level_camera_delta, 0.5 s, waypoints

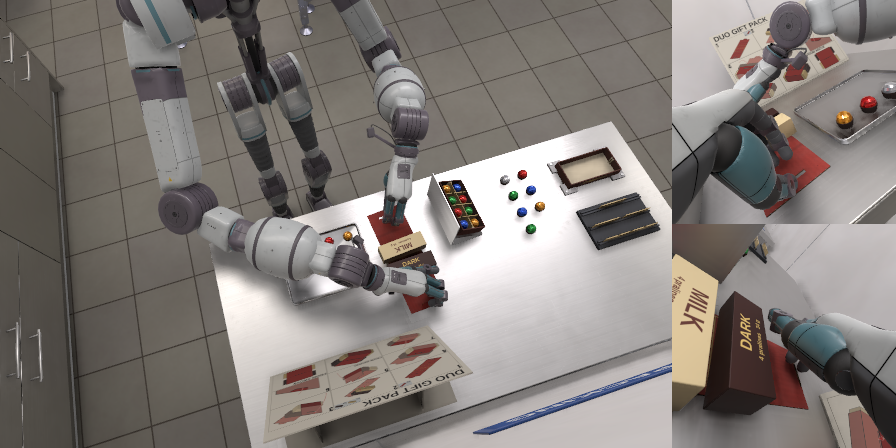R 136 1221 313, 25 94 -23, 96 -27 -6, 0, tips 83 118 98, 33 100 129, 8 104 137. L 75 1190 555, -19 92 -33, -5 33 94, 20, tips 21 -38 152, 30 -78 154, 6 -78 154. Camera 1218, -5 91 40, 100 6 0

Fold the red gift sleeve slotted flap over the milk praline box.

R519503509509500500500i500501500m499501501 L500510499500500500515t498515503i500499501m500500500
